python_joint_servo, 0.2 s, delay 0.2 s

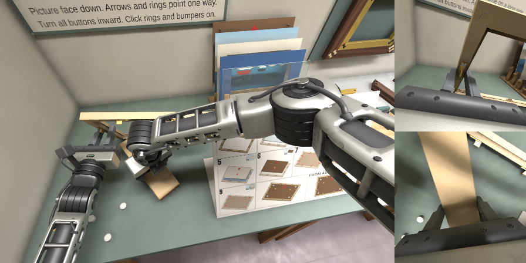R joints 77 -14 -111 75 -109 62 50, 366 165 38, 16 14 -98, 73 -68 2, 71. L joints -25 4 9 116 -7 -2 14, 438 304 129, 99 11 0, 11 -99 0, 21. Torso joints 483. Base. Head 5 50. Camera 117 6 532, 64 6 -77, 9 -100 0
right.servo_j([1.346, -0.241, -1.945, 1.309, -1.898, 1.085, 0.876])
right.gripper.move(0.071)
left.servo_j([-0.430, 0.077, 0.154, 2.023, -0.121, -0.036, 0.251])
left.gripper.move(0.021)
torso.move(0.483)
base.move(0.000, 0.000, 0.000)
head.move(0.087, 0.871)

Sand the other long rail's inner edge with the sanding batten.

right.servo_j([1.317, -0.323, -1.921, 1.115, -1.843, 1.086, 0.747])
right.gripper.move(0.061)
left.servo_j([-0.429, 0.076, 0.154, 2.022, -0.117, -0.033, 0.254])
left.gripper.move(0.000)
